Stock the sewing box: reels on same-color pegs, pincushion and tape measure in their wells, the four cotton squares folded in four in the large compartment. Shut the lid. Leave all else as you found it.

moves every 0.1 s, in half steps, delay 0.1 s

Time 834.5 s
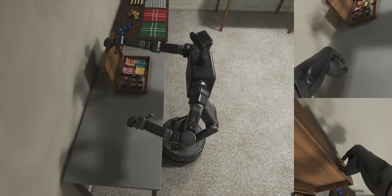C552 R408795631483582555403476507004t514533624i516559626m507544565r490541558l479541552e517775605 L474828441500600500561500421005t515468624i516439625m507456574r491459566l479461560e559790394

R526494502496498500500
R534492501496500502500m500501499r499502499l500501499
R538492500494500503500
R542494502494498501500e526526546
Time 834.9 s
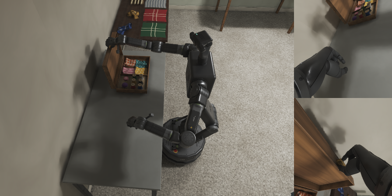C552 R414794631482583553403475507004t515533624i516559626m507545563r490542557l478542552e520782612 L474828441500600500561500421005t515468624i516439625m507456574r491459566l479461560e559790394

R544494502494498501500
R544494502494498501500
R544496500494500501500i501492497
R542498500494500501500t500505499
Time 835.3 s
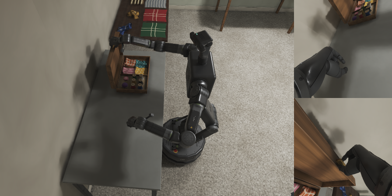C552 R422793630481585550404474507000t515536623i516557625m507545563r490543557l478542551e526787621 L474828441500600500561500421005t515468624i516439625m507456574r491459566l479461560e559790394

R542498500494498501500t500504499i501494498
R542500500494498503500
R544500500494498505500t501504499
R542502500495500507500
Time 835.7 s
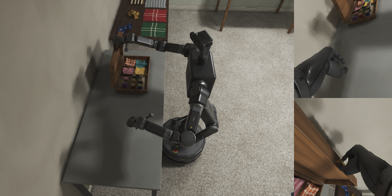C552 R430793630479586546404473507000t515536623i516557625m507545563r490543557l478542551e532792627 L474828441500600500561500421005t515468624i516439625m507456574r491459566l479461560e559790394

R540502500495498507500
R534502501495498507500
R528502501496500504500
R520502500496500502500t500505499
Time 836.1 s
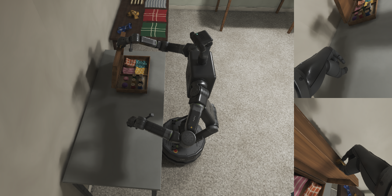C552 R437794630474586543405468507000t516536623i516556625m507545563r490543557l478542551e537796632 L474828441500600500561500421005t515468624i516439625m507456574r491459566l479461560e559790394

hold
hold
hold
R506500501500500502500t501508497i502490497
R512502501t501510497
